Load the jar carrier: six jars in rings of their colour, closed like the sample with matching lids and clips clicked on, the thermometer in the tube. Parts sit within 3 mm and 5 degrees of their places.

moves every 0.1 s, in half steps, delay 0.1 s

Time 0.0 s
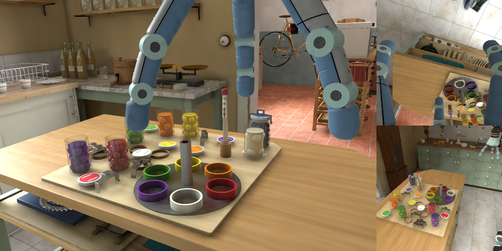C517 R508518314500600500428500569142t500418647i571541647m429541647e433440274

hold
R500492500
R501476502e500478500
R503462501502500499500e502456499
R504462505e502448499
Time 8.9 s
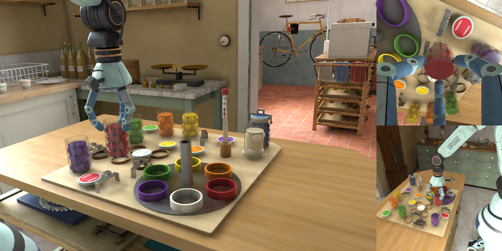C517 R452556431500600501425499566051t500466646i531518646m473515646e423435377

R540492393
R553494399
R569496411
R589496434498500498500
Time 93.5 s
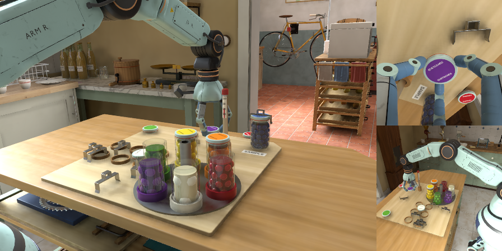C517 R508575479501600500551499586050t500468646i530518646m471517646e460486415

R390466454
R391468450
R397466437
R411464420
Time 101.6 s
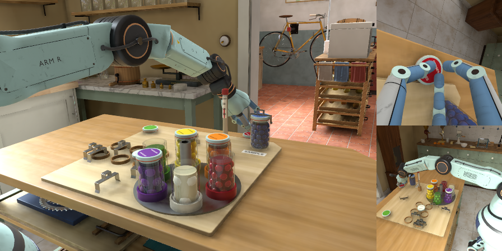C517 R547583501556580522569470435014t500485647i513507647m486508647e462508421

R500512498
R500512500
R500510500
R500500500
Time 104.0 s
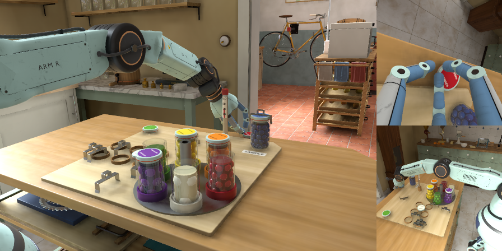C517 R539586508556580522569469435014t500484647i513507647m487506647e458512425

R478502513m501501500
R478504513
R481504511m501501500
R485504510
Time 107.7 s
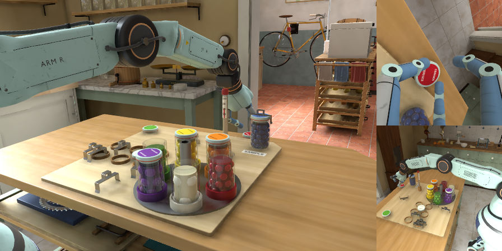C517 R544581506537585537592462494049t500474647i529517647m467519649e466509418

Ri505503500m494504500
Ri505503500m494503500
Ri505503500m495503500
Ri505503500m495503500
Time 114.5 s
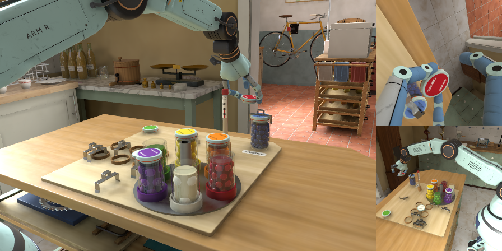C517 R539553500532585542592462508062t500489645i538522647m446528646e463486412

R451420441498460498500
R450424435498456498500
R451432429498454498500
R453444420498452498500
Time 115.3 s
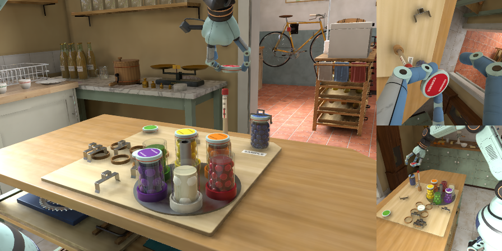C517 R518528467503585553564458564062t500489645i539522647m445528646e451449385

R478506392498454498500
R482516392500456500500
R486524393500458500500
R488530393500458498500
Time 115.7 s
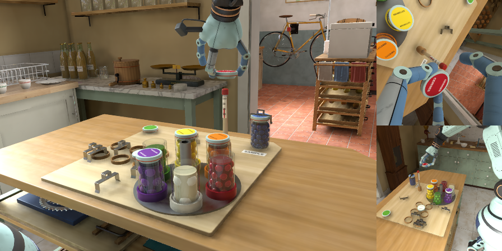C517 R512529443486584552538456581062t500489645i539522647m445528646e449444375

R488536395498460498500
R488544397498460500500
R491550400500462500500
R492562406500464498500
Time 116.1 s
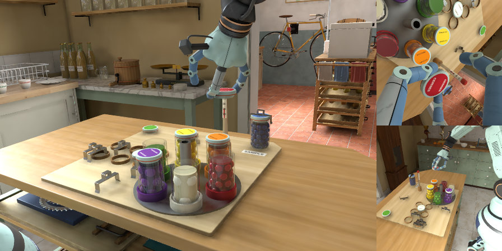C517 R508537421473584546512455589062t500489645i539522647m445528646e453444368

R491572414500468498500
R492576436500476500500
R496572458498484500500
R498560476498492500500
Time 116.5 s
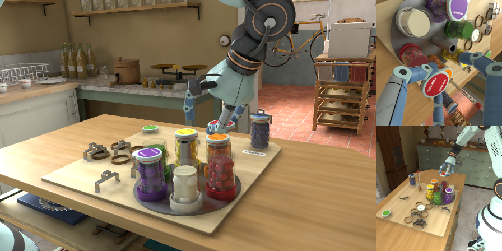C517 R507553404464584541493454589062t500489645i539522647m445528646e460447365

R499544492
R500522498500498498500
R500506500
R500500500498500500500
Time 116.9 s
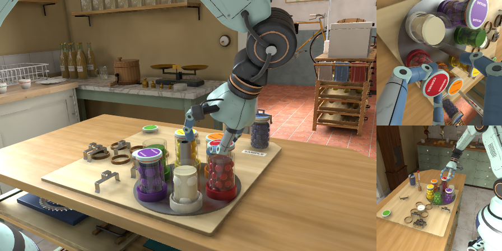C517 R506560402463584539490454588062t500489645i539522647m445528646e465451365

hold
hold
hold
R499502504504500499500
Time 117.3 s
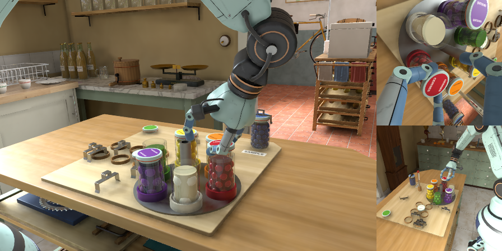C517 R506561402463584539491455589062t500489645i539522647m445528646e465451365

R497506507508500499500
R499508504
R500508500
R500508500
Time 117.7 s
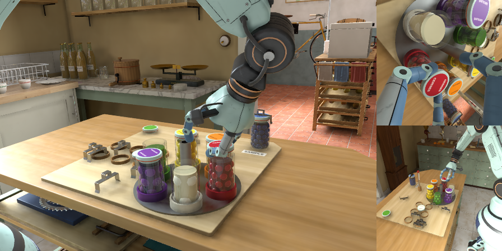C517 R506562403463583541490452587062t500489645i539522647m445528646e466452365

R500508500
R500506500
R500506500
R500508500
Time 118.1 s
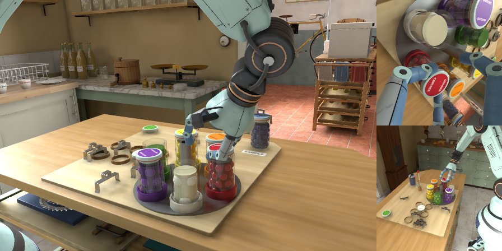C517 R506564403463583542490452587062t500489645i539522647m445528646e467453365

R500508500
R500506500
hold
hold
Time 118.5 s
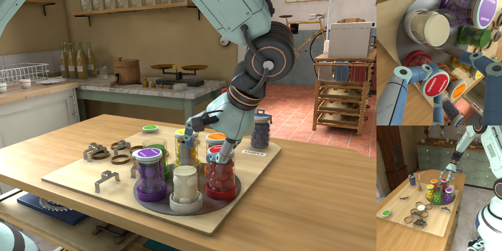C517 R506565403463583542490452587062t500490644i539522647m445528646e467453365

Rt500497499m497502500
Rm496502500
Rt500497499m495503499
Rt500496499m495503499
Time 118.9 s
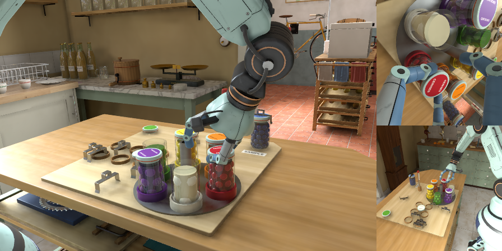C517 R506565403463583542490452587065t500487644i539522647m442530646e467453365

R500500500t500496500m497501500
Rt500493502m500501501
Rt500492503m501502501
Rt500493503m501502501
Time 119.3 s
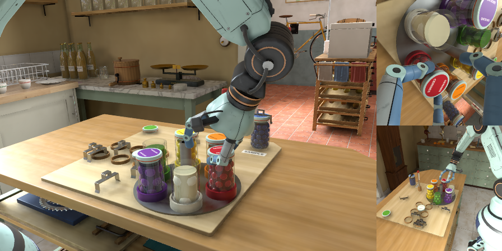C517 R506565403463583542490452587071t500482644i539522647m439532646e467453365

Rt500495502m499502501
Rm499502500
Rm498502500
Rm498502500
R500496500t500484500i502501500m521488500
R500474500t500477500i503501500m521488500
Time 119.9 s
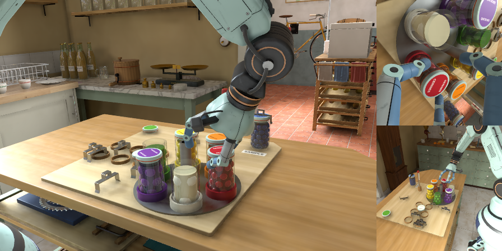C517 R506565403463583542490452587078t500475647i539522647m438536647e467453365

R498452500
R491444509500498498500m509495499
R482450527497496494500i501501500m503498500
R462462558492492489500m501500500
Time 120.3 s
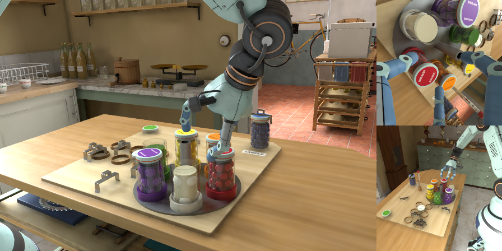C517 R505555405464584541489453587078t500453647i541523647m459524647e462449365

R444476585489488481500
R432492601488486477500
R427504606486484476500
R427514606488486475500
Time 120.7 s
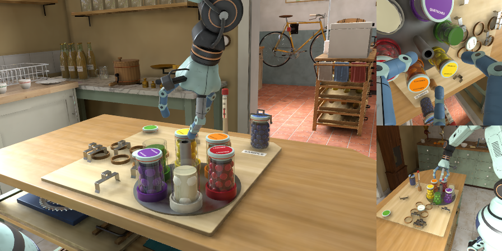C517 R492552423474592530474463589078t500453647i541524647m459524647e449443371

R429520606490488475500
R429528606490488473500
R429534604490488473500
R432544599490490477500
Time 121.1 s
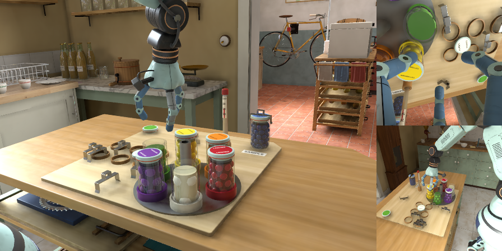C517 R477557446490598519460479589079t500453647i541524647m459524647e439442382

R435556593493492479500
R449566575495494483500
R464570554496496486500
R480562529499498492500
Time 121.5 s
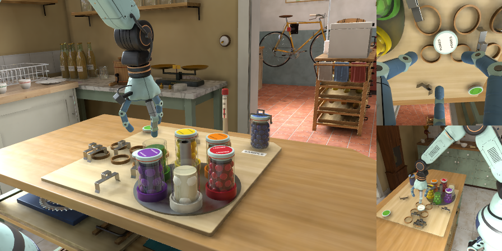C517 R465570465504599513452491587079t500453647i541524647m459524647e434448397

R492546511501498496500
R498524502
R500508500
hold
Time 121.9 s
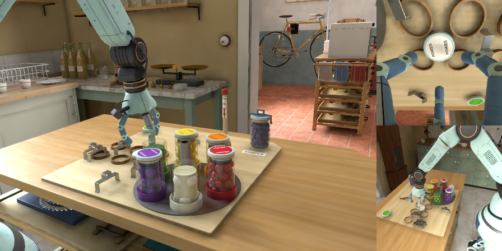C517 R463578467507599513451493587079t500453647i541524647m459524647e434454405

hold
R499510496
R497522492498500500500
R497526494
R497524496
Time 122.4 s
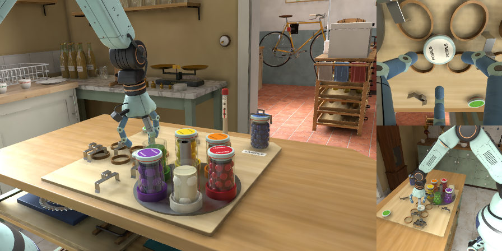C517 R463581467507599512451493587079t500453647i541524647m459524647e434455406

R500518498
R500514500
R500508500
R500504500
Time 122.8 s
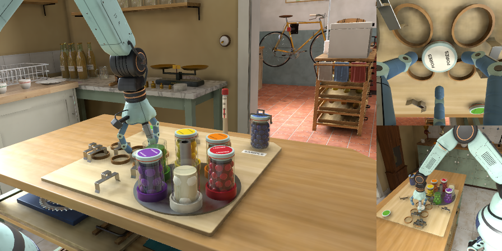C517 R463585466507599512451493587079t500453647i541524647m459524647e435457407

R500502500
hold
hold
Rt500506500i495497500m505497500
Rt500512500i490494500m510494500
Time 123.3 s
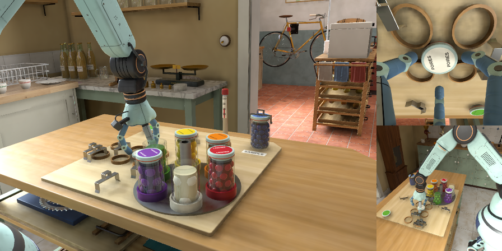C517 R463586466507599512451493587079t500453647i541524647m459524647e435457408

Ri490494500
Rt500504499i495497499m505497499
Rt500505498i492495498m507495498
Rt500509497i488492496m510494496
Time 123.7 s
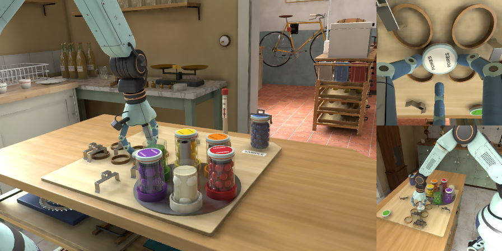C517 R462586466507599512451493587060t500461647i534520647m468519646e435457408

hold
Rt500511498i488491497m508495498
Rt500511498i489490497
Rt500511498i489489497
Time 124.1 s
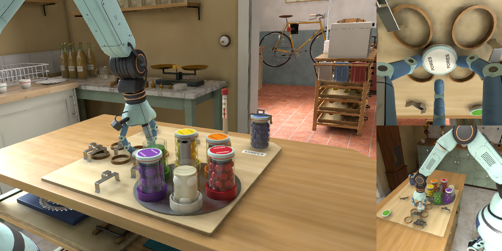C517 R462586466507599512451493587051t500463646i531521646m477513643e435457408

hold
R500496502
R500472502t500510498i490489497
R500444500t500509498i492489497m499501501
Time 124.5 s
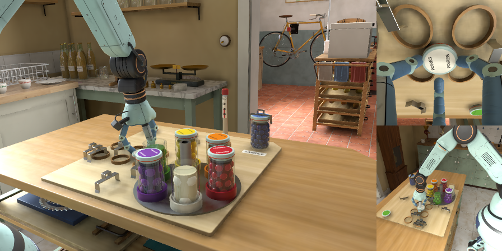C517 R462585466507599512450493587049t500463646i531521646m480511643e435457408

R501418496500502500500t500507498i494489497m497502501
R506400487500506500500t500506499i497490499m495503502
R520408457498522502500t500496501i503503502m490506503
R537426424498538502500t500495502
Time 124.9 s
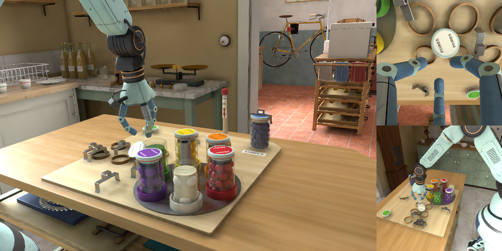C517 R463568465508599512452493588040t500470645i526512644m478513644e432448399

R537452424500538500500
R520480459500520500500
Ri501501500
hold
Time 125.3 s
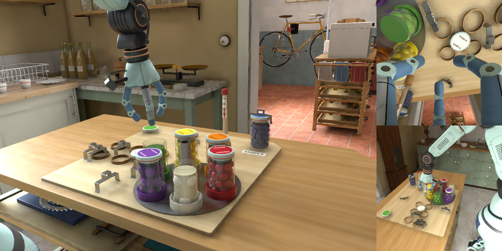C517 R469557451509599511473492596053t500465647i530517647m470517646e430441387

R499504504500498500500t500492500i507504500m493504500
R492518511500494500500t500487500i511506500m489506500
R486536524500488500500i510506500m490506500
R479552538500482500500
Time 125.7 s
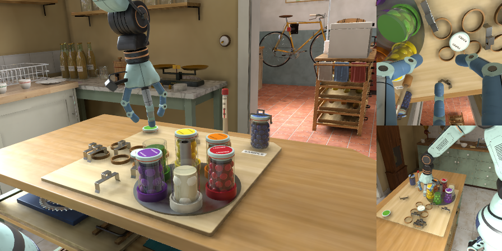C517 R469559453509599511471492596065t500459647i535520647m465520647e430442388

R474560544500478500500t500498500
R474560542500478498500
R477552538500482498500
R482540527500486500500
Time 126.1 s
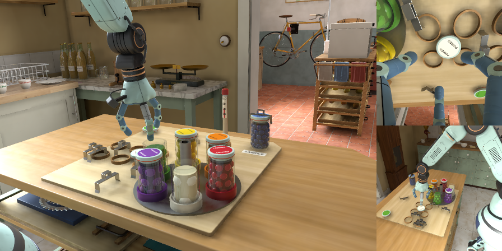C517 R464571462508599511457493590079t500452647i541524647m459524646e432449399

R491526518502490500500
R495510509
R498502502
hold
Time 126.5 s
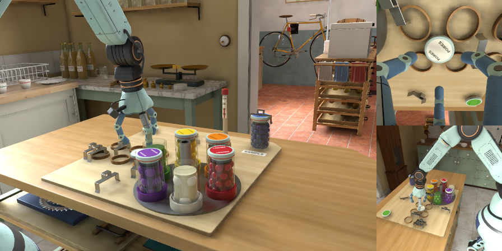C517 R461577466507599512450493587079t500452647i541524647m459524646e433453404

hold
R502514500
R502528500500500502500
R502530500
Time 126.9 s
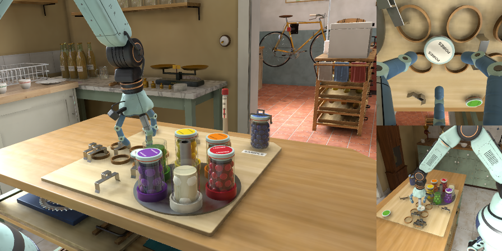C517 R461580466507599512450493587079t500452647i541524647m459524646e433453404

R502526500
R500520500
R500516500
R500510500
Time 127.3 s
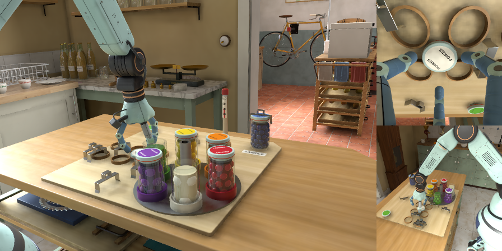C517 R461585466507599512450493587079t500452647i541524647m459524646e435456407

R500506500
hold
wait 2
Rt500512500i490494500m510494500
hold
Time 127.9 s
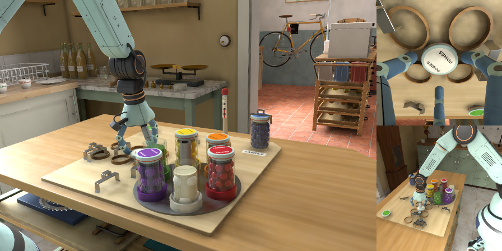C517 R461586466507599512450493587079t500452647i541524647m459524646e435457408

Rt500502500i498499500m502499500
Rt500504499i493496499m506496499
Rt500508498i489493497m510494497
Rt500512497i485491496m514492496
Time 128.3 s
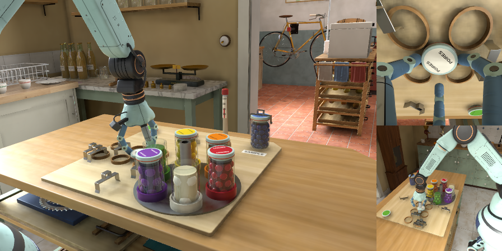C517 R461586466507599512450493587062t500460647i534520647m467519646e435457408

hold
Rt500511497i487489496m507496498
Rt500511498i489487496
Rm502499500
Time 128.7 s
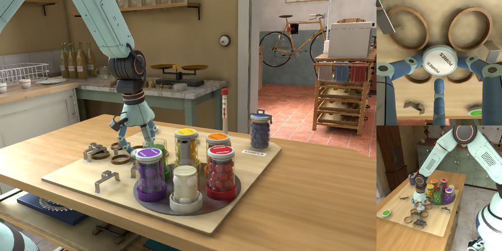C517 R461586466507599512451493587050t500463646i530522646m479512643e435457408

hold
Rt500510498i491487497m500500501
Rt500507498i493488497m497502501
R500496500t500505499i497490499m494504502
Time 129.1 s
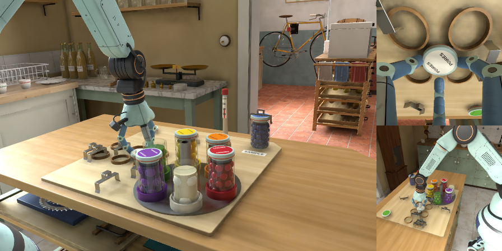C517 R461586466507599512451493587048t500463646i530522646m480511643e435457408

R500492500t500504499i498491499m493504502
R500486500t500505499i497491499m495503502
R500480500t500509498i491489497m502499500
R500476500t500511497i487488495m506496498
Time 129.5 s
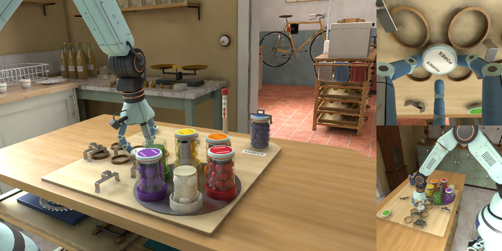C517 R461584466507599512451493587055t500462647i533520647m474515645e435456407

R500478500t500512497m507496497
R500484500
Rt500511497i490488496m501499499
Rt500509498i492488497m498501501
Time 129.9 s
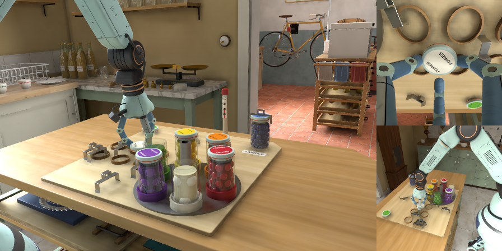C517 R461580466507599512450493587049t500463646i531520646m480511643e434454405

Rt500508498i493489497m497502501
Ri494489498m496502502
R502486500500502500500
R502462498t500510498i491487497m501499500
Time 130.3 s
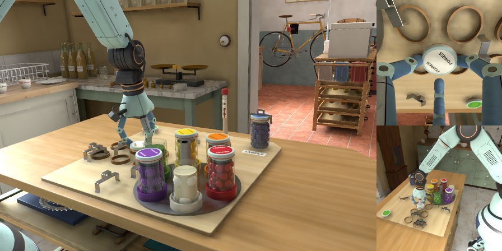C517 R461580466507599512451493587051t500463646i532520647m477513644e434454405

R506436487500506500500t500511498i488487496m504498499
R512420474498512500500
R523416454498522500500t500509498i491489497m501500500
R534424432500534500500t500507498i494490497m496502501
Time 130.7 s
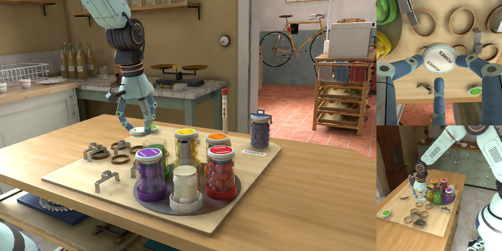C517 R463565462508599511457493590049t500463647i531520647m480511644e431447397

R542442417500542500500t500505499i496492498m494504502
R548462406500548500500t500504499i497493499m493504502
R549480399498550500500t500504499i497495499
R549492399498550500500t500506499i494493498m499501500
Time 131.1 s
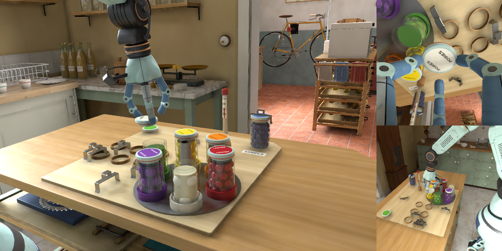C517 R473554443511599509489492599054t500462647i533520647m474515645e429439382

R549500399498550500500t500509498i490491497m504497499
R551506397498552500500t500511497i487489495m507496497
R553510399498552498500t500511497m507496497
R552512401498550498500t500510498i490489497m503498499
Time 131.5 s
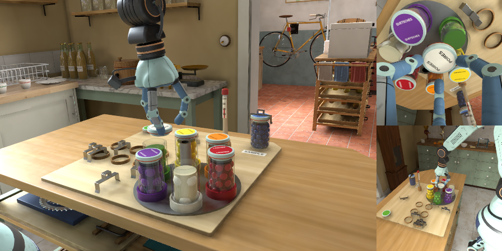C517 R484554420513599504527492596050t500463647i531520646m478513644e429435373

R548512406498548500500t500507498i494489498m498501501
R544514414498542500500t500506499i497491499m495503502
R534516432498532498500t500504499i498492499m494504502
R523518454498524498500t500504499i498494499m494503502
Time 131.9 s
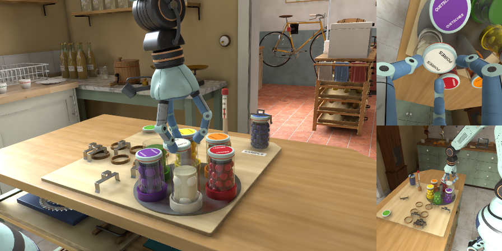C517 R494557400513599499558493581052t500463647i532520647m477513644e432435368

R513514476500514498500i496494499m497502501
R505506491t500508498i492492497m502499499
R502502498498500500500t500511497i487489495m507496497
R500500500t500511497m508496497
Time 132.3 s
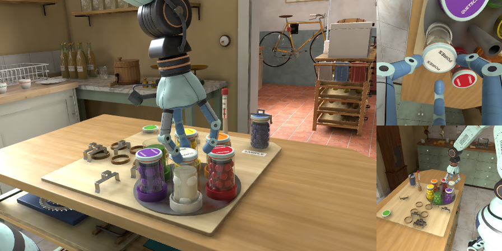C517 R496559396514599498564493576054t500463647i532520647m474515645e435435367

Rt500512497i487488495m506496498
R500500500500500498500
R498502498501500494500t500511498i490487497m500500501
R498504498501500494500t500508499i493488498m497502502
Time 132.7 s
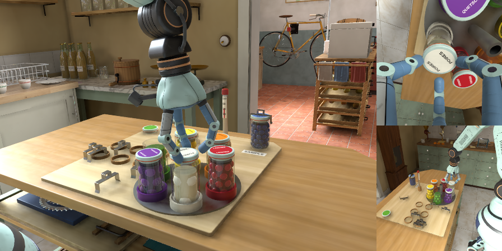C517 R497560395515599497564493576047t500463646i530521646m481511643e435436368

R498506500501500496500t500506499i496490499m495503502
R500508502t500505499i497491499m494504502
R500508500t500505499i497493499m494503502
R500508500t500504499i497494499m495503501
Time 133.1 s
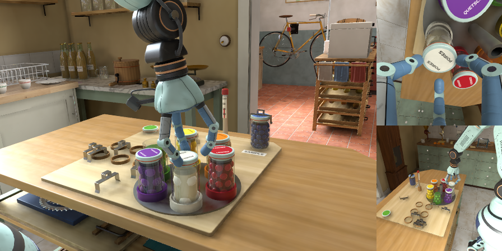C517 R496561395518598498564490576052t500463647i532520647m476514645e434435368

R500508500i497495499
R500508500t500503499i497496499m497502500
R498508500t500505499i495494498m500500499
R498506500t500508498i490491497m505497499
